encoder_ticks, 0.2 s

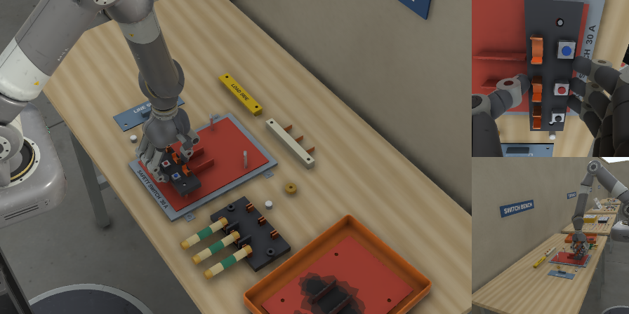R joints 7 38 18 132 -44 21 -150, 426 62 933, -4 -2 -100, -99 -16 4, 51, tips 0 -39 175, 30 36 178, 0 35 178, -30 35 178. Torso joints 909. Base. Camera 136 -1093 2293, 25 61 -75, 91 -42 -4
2127,2476,2253,3545,1545,2291,347,51,0,-39,175,30,36,178,0,35,178,-30,35,178,909,0,0,2048

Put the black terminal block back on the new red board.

2120,2482,2246,3544,1541,2283,355,37,0,-5,163,30,17,174,0,17,173,-30,16,173,909,0,0,2048
